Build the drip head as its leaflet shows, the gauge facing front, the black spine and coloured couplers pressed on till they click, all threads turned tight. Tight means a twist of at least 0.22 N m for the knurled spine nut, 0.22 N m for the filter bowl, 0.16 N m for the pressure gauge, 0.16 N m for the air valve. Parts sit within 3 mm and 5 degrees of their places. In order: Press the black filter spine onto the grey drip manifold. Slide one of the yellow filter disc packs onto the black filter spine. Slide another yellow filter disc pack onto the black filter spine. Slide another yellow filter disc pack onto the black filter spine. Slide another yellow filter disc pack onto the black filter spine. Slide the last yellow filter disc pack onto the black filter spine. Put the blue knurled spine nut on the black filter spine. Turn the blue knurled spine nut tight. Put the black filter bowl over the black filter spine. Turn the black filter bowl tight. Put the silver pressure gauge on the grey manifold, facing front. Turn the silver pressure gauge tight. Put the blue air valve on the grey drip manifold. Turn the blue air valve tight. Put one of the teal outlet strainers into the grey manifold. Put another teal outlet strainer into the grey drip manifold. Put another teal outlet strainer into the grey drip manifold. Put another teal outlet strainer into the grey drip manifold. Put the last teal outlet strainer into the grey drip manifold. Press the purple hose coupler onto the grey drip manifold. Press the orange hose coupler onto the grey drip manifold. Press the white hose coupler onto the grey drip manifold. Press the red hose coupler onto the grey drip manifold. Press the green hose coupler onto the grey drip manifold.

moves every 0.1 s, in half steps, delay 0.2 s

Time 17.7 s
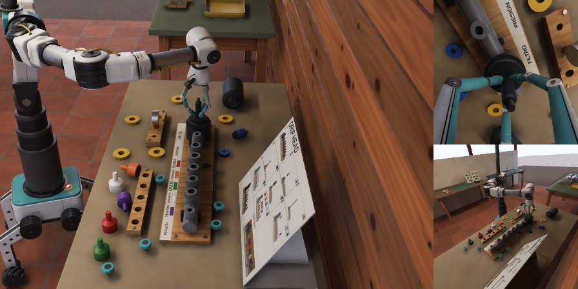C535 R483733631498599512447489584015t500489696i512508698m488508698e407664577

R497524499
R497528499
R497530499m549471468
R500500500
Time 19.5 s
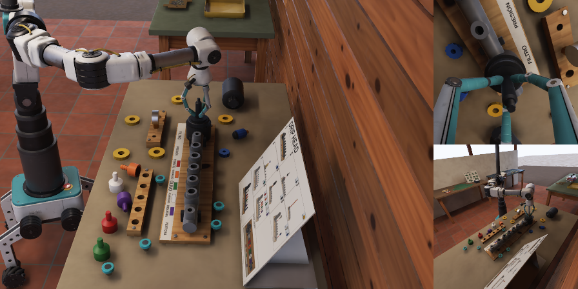C535 R483733631498599512447489584015t500489696i512508698m487508699e407664577

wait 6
Rt500526489i464478481m537478480
R497494499500502500500t500508497i489493496m511493496
R497494499500504500500t500499500i501500500m499500500
R497490499t500499500i501500500m499500500
R497468499t500498500i501500500m499500500
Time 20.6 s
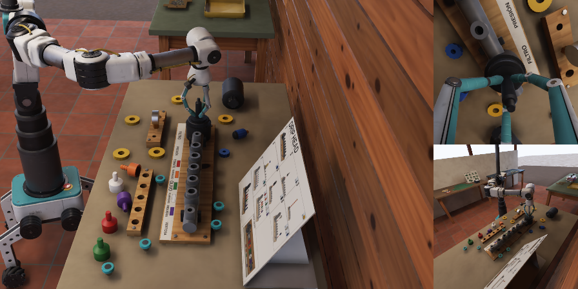C535 R483733631498599512448489584018t500488696i513509699m486509699e407664577

R496442502t500498500i501500500m499500500
R496412502t500493501i506503500m495503499
R497398503t500485502i512506500m488506499
R502414510t500480502i515508500m485508499
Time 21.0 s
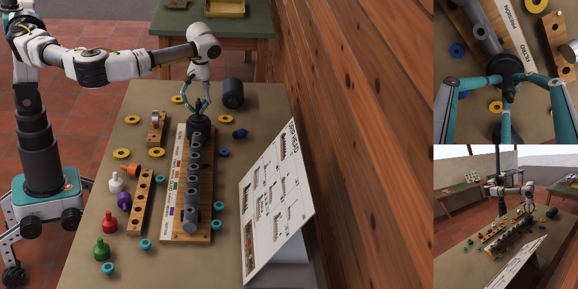C535 R483725630498599512448489585024t500484697i516510699m483511700e407662577

R511446521498504501500t500480501i515509500m485508500
R528492543494510500500t500488501i510506500
R542528565492514501500t500494501
R553560582492520501500
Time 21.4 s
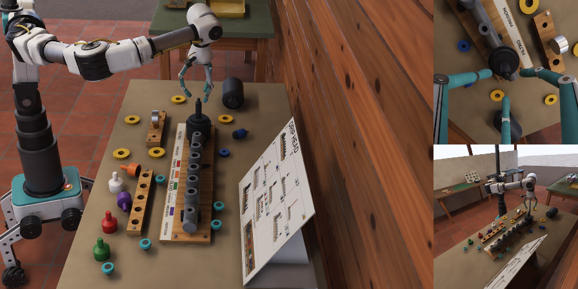C535 R485714633498599511451489586066t500461699i534520699m466520699e410658582

R560576590491522499500
R562586594490524497500e560522599
R562588594490522497500e558522610
R560592588490522497500e550532613
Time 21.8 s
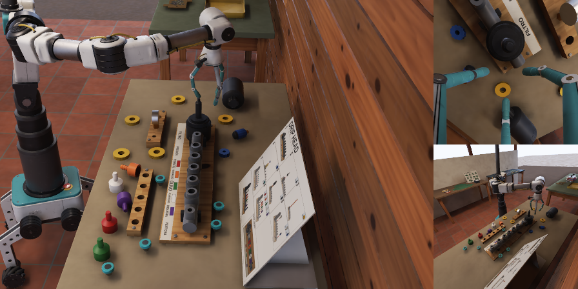C535 R498729650498600505464495593070t500459700i535521699m465521699e421660598

R554592580492520497500
R537584560494514496500
R521568537497508497500
R509540516
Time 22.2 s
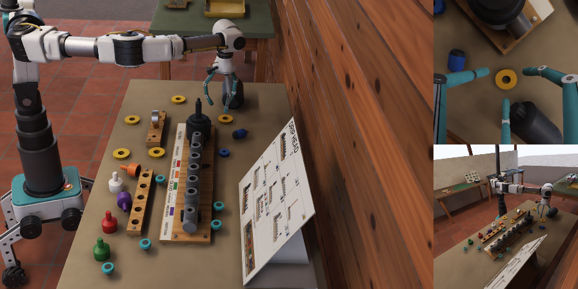C535 R507746663499600500474500597070t500459700i535521699m465521699e429666617

hold
hold
hold
hold
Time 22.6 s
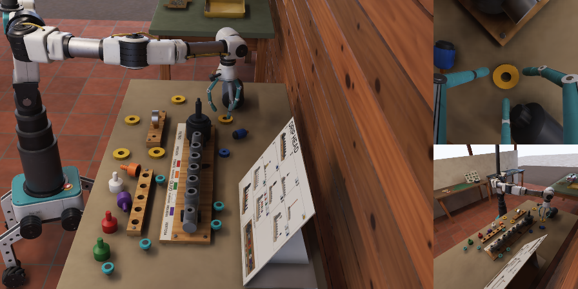C535 R508749664500600500475500597070t500459700i535521699m465521699e430669620

hold
R496516502
R497534503
R497546503
R497540503
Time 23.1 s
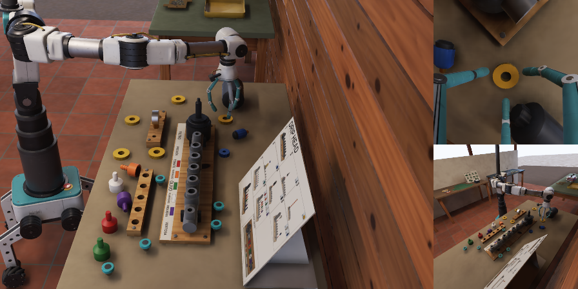C535 R508752664500600500475500597070t500459700i535521699m465521699e430670620

R496524502499502498500
hold
hold
R496498502
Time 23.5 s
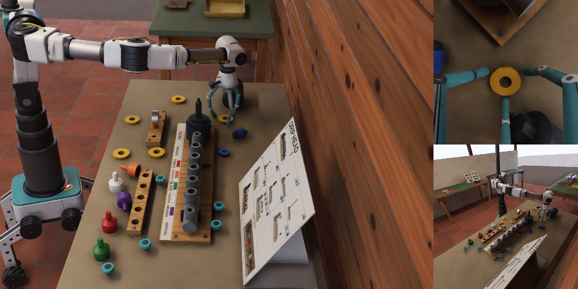C535 R508758665500600500476500597070t500459700i535521699m465521699e430673621

hold
Rt500503500i498498501m502499501
Rt500505500i493496501m507496501
R496496502500502500500t500505500i496497500m504497500
Rt500505500i495497500m505497500
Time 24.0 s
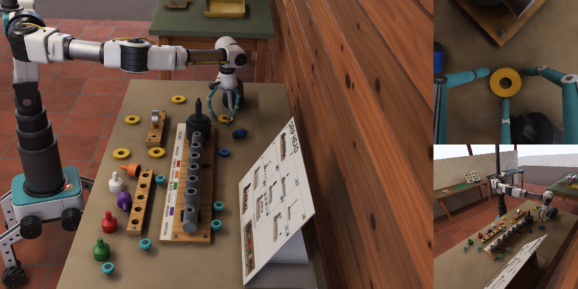C535 R508758665500600500476500597061t500462700i531518700m469518700e430673621

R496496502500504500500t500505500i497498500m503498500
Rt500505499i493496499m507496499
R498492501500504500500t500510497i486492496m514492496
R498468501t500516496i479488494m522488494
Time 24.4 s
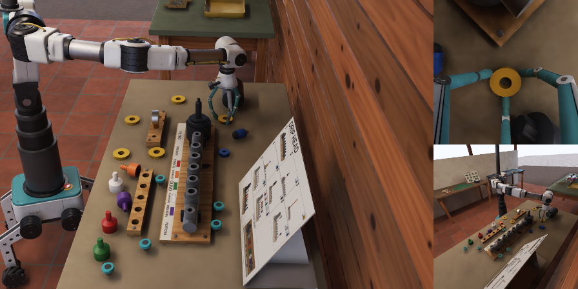C535 R508758665500600500478500598053t500467699i528516700m472516700e430673621

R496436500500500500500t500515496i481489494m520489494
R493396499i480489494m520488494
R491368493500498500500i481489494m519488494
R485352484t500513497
